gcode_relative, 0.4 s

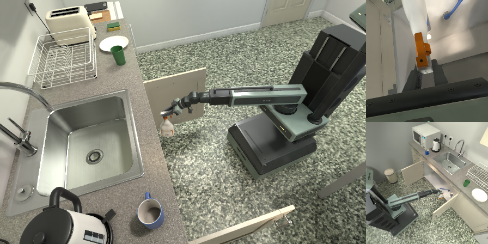R 823 -309 419, 76 -31 -57, 37 93 0, 24. Camera 1006 592 1473, -21 -58 -79, -92 38 -4

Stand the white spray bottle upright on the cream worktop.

G91 G1 X-1.2 Y1.1 Z38.2 A0.4 B0.7 C0.0 S0.0
